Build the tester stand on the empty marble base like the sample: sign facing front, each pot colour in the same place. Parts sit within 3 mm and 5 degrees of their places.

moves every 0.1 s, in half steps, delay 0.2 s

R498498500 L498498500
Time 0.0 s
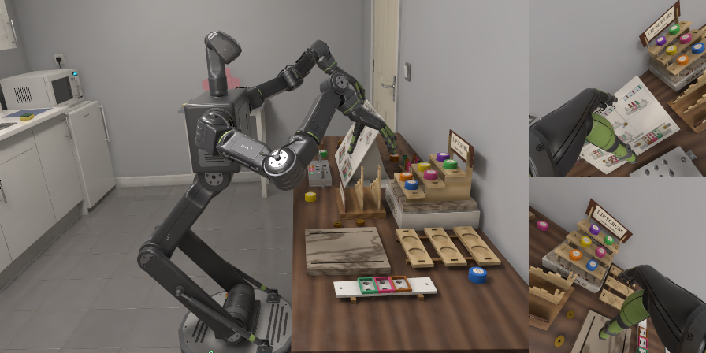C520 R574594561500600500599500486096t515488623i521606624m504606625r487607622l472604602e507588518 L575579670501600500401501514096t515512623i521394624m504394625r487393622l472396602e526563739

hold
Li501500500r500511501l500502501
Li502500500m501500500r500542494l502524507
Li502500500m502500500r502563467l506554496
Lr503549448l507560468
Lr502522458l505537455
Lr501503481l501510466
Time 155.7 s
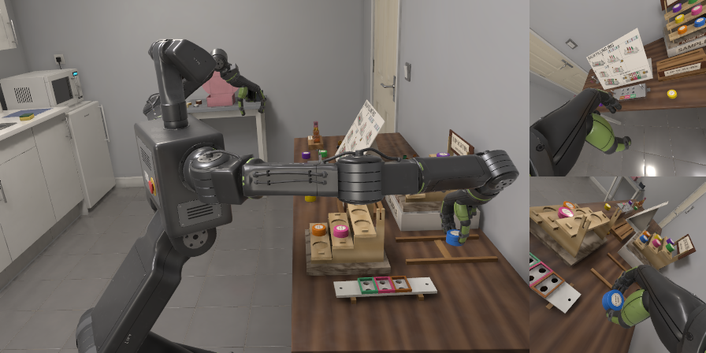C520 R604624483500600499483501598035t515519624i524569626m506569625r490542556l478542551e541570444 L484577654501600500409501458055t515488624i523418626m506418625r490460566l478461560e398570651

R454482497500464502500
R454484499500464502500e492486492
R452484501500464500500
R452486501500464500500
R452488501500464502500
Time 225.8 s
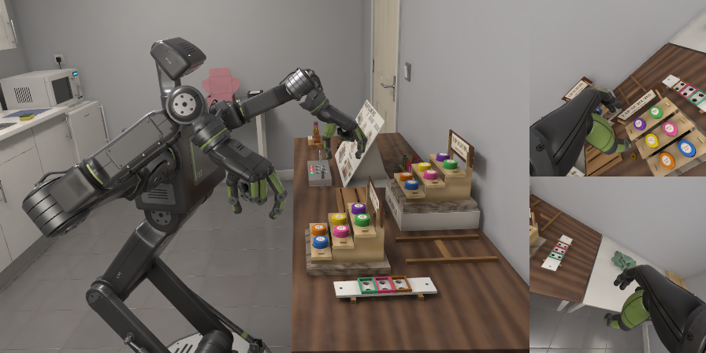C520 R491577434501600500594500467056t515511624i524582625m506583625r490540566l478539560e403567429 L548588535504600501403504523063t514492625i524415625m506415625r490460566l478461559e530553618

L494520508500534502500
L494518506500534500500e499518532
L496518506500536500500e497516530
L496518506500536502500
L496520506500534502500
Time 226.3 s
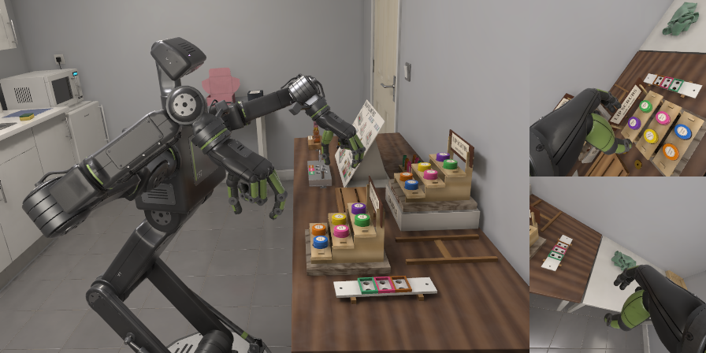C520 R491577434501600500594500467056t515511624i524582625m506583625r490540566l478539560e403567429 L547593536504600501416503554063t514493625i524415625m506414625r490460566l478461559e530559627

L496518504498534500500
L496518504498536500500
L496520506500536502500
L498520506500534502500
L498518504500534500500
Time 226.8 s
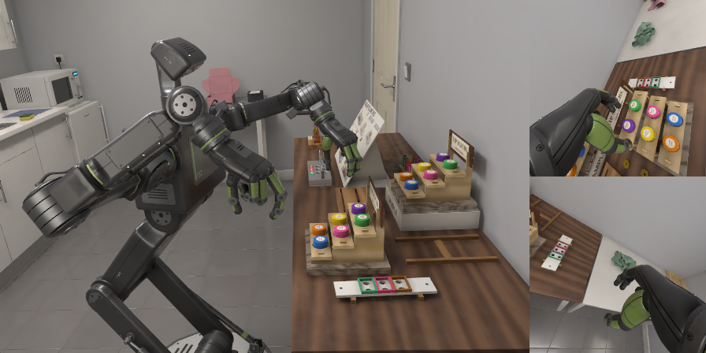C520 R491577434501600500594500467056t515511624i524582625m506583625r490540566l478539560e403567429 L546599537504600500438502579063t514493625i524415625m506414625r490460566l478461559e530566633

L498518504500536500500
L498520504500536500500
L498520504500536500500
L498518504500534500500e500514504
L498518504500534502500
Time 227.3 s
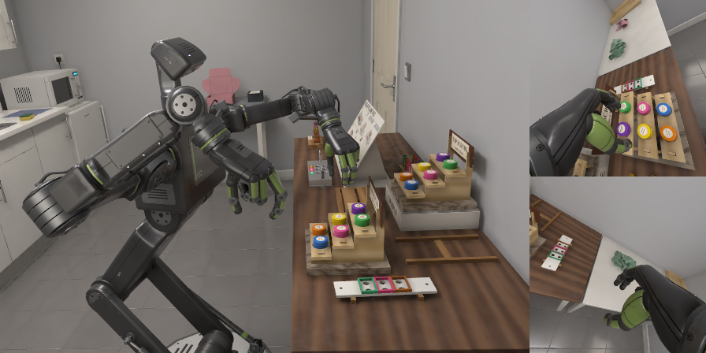C520 R491577434501600500594500467056t515511624i524582625m506583625r490540566l478539560e403567429 L546605537503600499467501595063t514493625i524415625m506414625r490460566l478461559e529572636

L498518504500536502500
L498520502500536500500
L498520502500534500500
L498520502500536500500
L498518502500536500500
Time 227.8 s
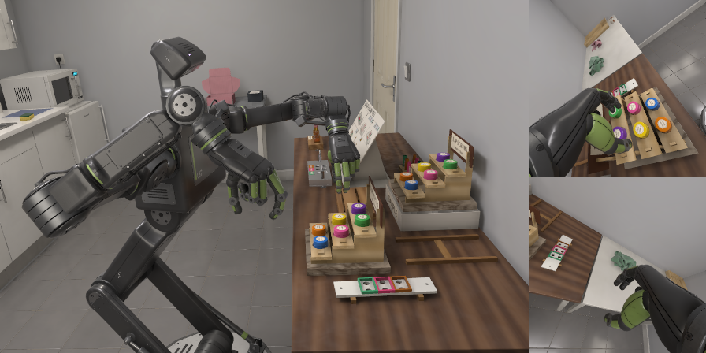C520 R491577434501600500594500467056t515511624i524582625m506583625r490540566l478539560e403567429 L546610538502600499500501600063t514493625i524415625m506414625r490460566l478461559e530577634

L498520502502536500500
L498518502500534500500
L498518502500534500500
L498520504500536500500e504510478
L498522504500534500500
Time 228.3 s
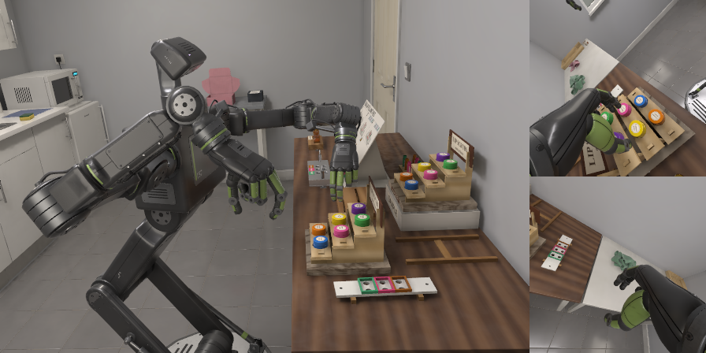C520 R491577434500600500594500467056t515511624i524582625m506583625r490540566l478539560e403567429 L545616537501600499532500595063t514493625i524415625m506414625r490460566l478461559e531582629

L498524502502530500500
L498526502502522500500
L500524502500514500500
L500514504
L498504504500502500500
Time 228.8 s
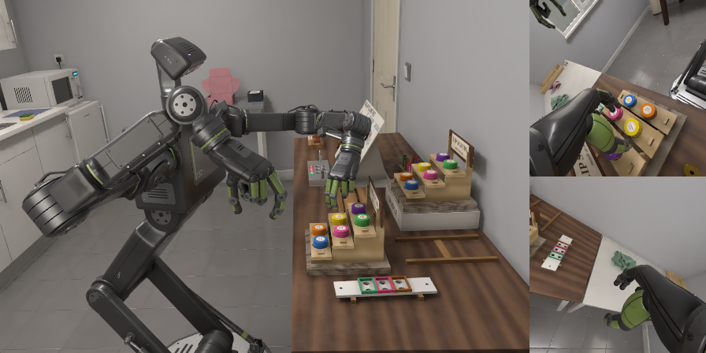C520 R491577434501600500594500467056t515511624i524582625m506583625r490540566l478539560e403567429 L545623537500600500556500583063t514493625i524415625m506414625r490460566l478461559e532585624

hold
L498498502
L500502502t501496500i500505500m500505500
L500520502
L498542502498502500500t500496500i500505500m500505500
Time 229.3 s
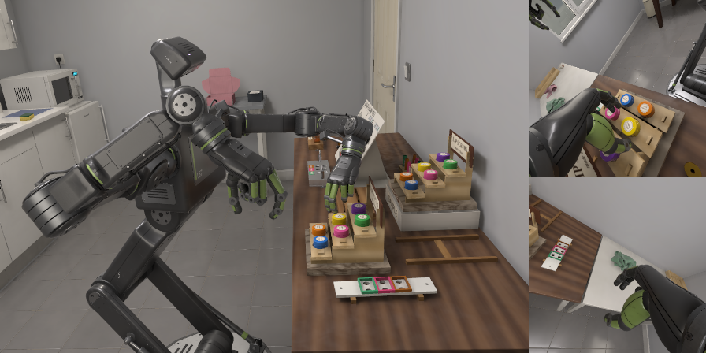C520 R491577434501600500594500467056t515511624i524582625m506583625r490540566l478539560e403567429 L545625538500600500558500581061t515492625i524416625m506416625r490460566l478461559e532586623

L498548502t500496500i500505500m500505500
L498540502t500496500i500505500m500505500
L500522502t500496500i500505500m500505500
Lt500496500i500505500m500505500
Lt500496500i500505500m500505500
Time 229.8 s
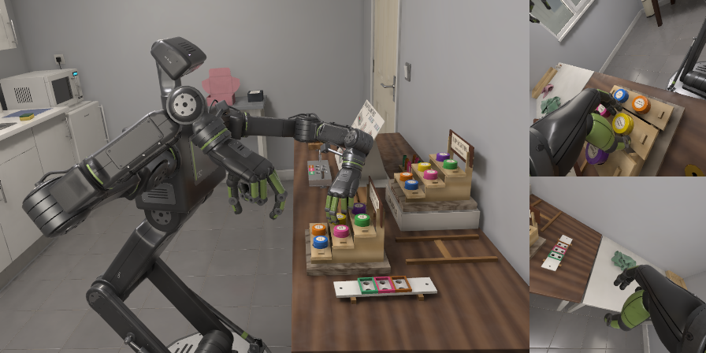C520 R491577434500600500594500467056t515511624i524582625m506583625r490540566l478539560e403567429 L545635537500600499559500581046t515486625i524424625m506424625r490460566l478461559e531591623

Lt500496500i500505500m500505500
Lt500495500i500505500m500505500
Lt500499500i500505500m501502500
Lt500494499i500502499m500502499
Lt500488498i499504499m500504498r500500498l501499498
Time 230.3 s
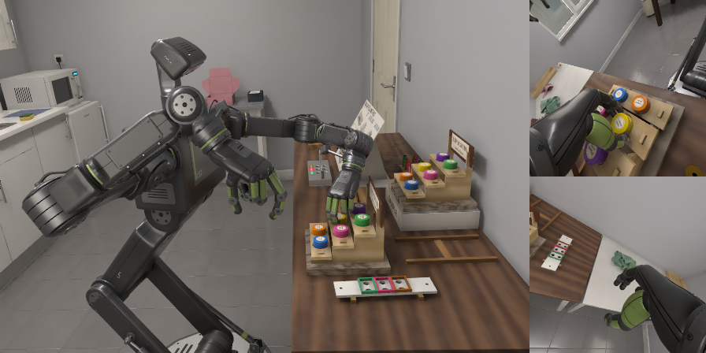C520 R491577434501600500594500467056t515511624i524582625m506583625r490540566l478539560e403567429 L545635537500600499559500581037t515482625i524430626m506430626r490460566l478461559e531591623

Lt501483497i499506499m500506498r500500497
L498498502t501485497i499507498r500500497l501500497
Lt501485497i499509498m500508498r500500497l500500498
Lr500500497l500500498
L498496502r500500497l500500498
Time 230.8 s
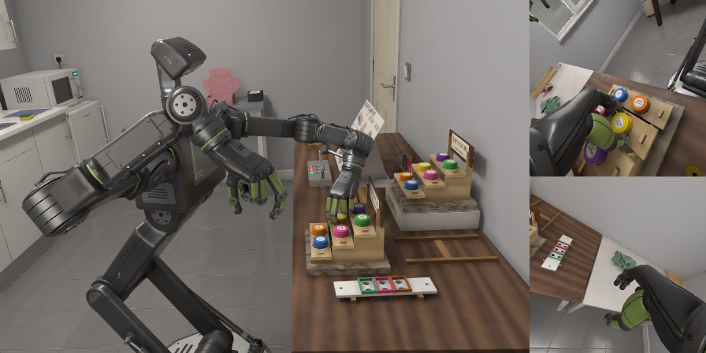C520 R491577434500600500594500467056t515511624i524582625m506583625r490540566l478539560e403567429 L545635537500600499559500581035t515480624i524430625m506430625r490460562l479460556e531591624

L498482502500496500500e502484504
L500466502500490500500r500499497l500499498
L500462504500482500500
L500466502500472500500l500499498
L500468502500466500500r499499498l500499498
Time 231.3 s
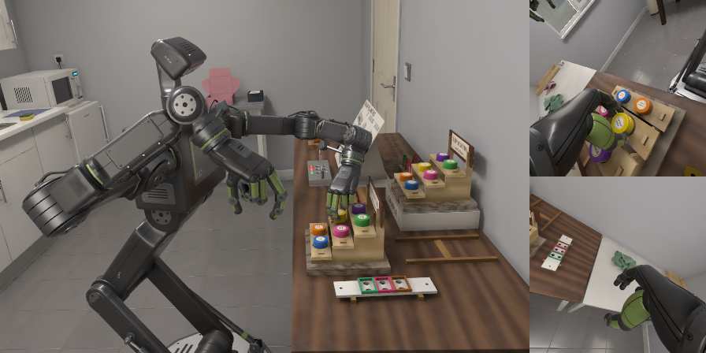C520 R491577434500600500594500467056t515511624i524582625m506583625r490540566l478539560e403567429 L545630537500600500553500585035t515480624i524430625m506430625r490459558l479459553e532588625

L500468502500464500500
L500472502500464500500
L500480504500464500500r500498499
L500486504500464500500
L500490504500462500500
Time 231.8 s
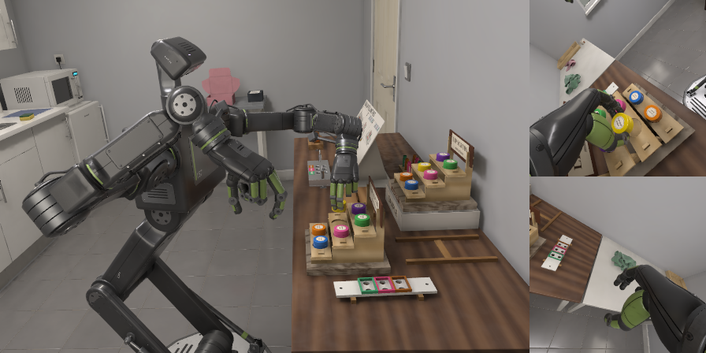C520 R491577434501600500594500467056t515511624i524582625m506583625r490540566l478539560e403567429 L546623537500600500522500597035t515480624i524430625m506430625r490458556l478458551e531584632

L500494504498462500500e496480518
L500496504498464500500
L500494504500464500500
L500494504500464500500
L498494504500464500500
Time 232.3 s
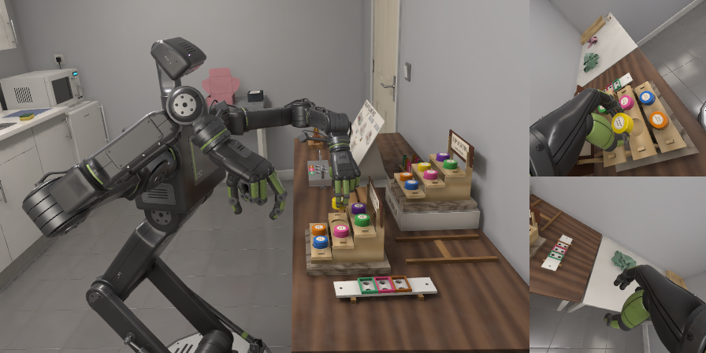C520 R491577434500600500594500467056t515511624i524582625m506583625r490540566l478539560e403567429 L546621538500600500488500599035t515480624i524430625m506430625r490457556l478458551e529580636

L498494502500464500500
L500494502500462500500
L500494504500462500500
L498494504500462500500
L498494504502464500500
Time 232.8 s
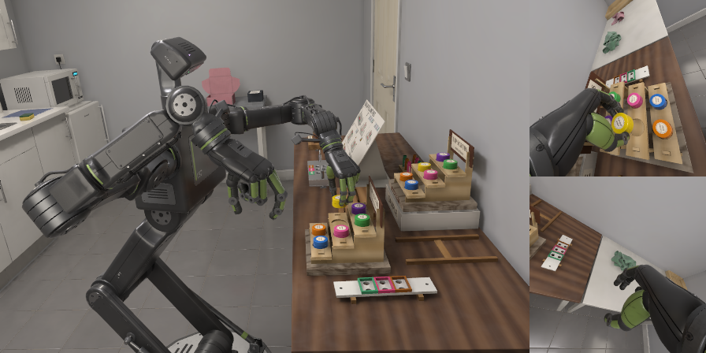C520 R491577434501600500594500467056t515511624i524582625m506583625r490540566l478539560e403567429 L546620538500600500455501589035t515480624i524430625m506430625r490457556l478458551e529577637

L498496504502464500500
L498496504500464500500t502485497
L498496504500462500500
L498496502500462500500e506488476
L498498502500464500500
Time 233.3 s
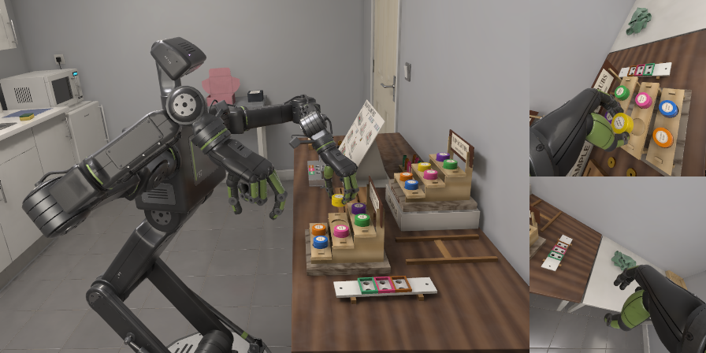C520 R491577434500600500594500467056t515511624i524582625m506583625r490540566l478539560e403567429 L546620539500600500427500568035t516480625i524430625m506430625r490457556l478458551e530576633

L498498504500464500500
L498496504500464500500
L498500504502464500500
L498500502502464500500
L498498502500464500500
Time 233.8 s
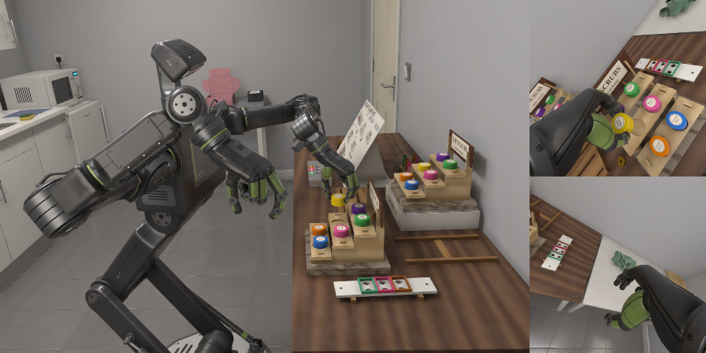C520 R491577434501600500594500467056t515511624i524582625m506583625r490540566l478539560e404567429 L546620539500600500408500540035t516480625i524430625m506430625r490457556l478458551e532574626

L498498504500464498500
L498498504500462498500
L498498502500462500500
L498498502500464500500e503490462
L498500502500464500500e503484466
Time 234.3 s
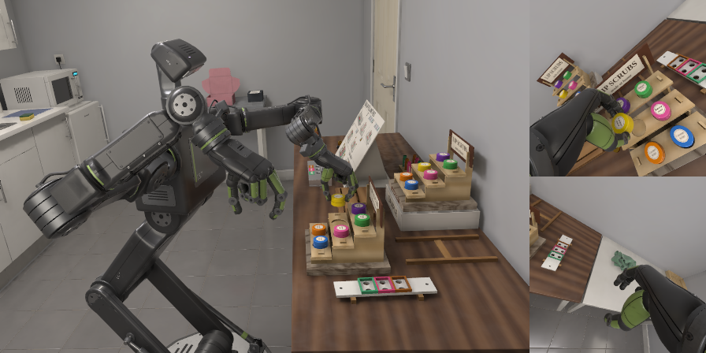C520 R491577434500600500594500467056t515511624i524582625m506583625r490540566l478539560e404567429 L546620539500600500400500506035t516480625i524430625m506430625r490457556l478458551e533574617

L498500502500464500500e501478466
L498504502502464500500e499472464
L498504504502464500500e497472464
L498498502500464500500e497474468
L498502504500462500500e495474466
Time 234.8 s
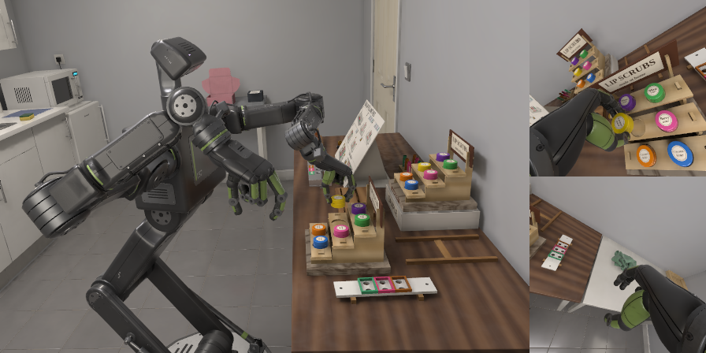C520 R491577434501600500594500467056t515511624i524582625m506583625r490540566l478539560e403567429 L545621539500600500404500472035t516480625i524430625m506430625r490457556l478458551e533568608

L498502502500462500500e493472462
L498502502500464500500e493476466
L498502502500464500500e493478468
L498502502500464500500t500485497e491478468
L498502502500464500500e491480468
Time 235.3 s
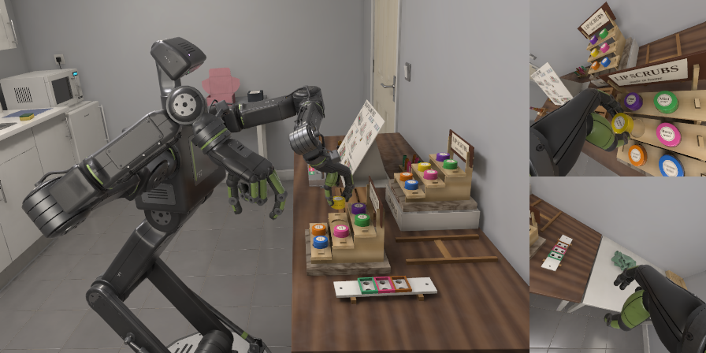C520 R491577434501600500594500467056t515511624i524582625m506583625r490540566l478539560e403567429 L545622539500600500419500441035t516480625i524430625m506430625r490457556l478458551e532562599

L498502502500464500500e491484470
L500502502500464500500e489482468
L498506500500464500500e489486468
L498508500500462498500e489488468
L498510500500462498500e489490470
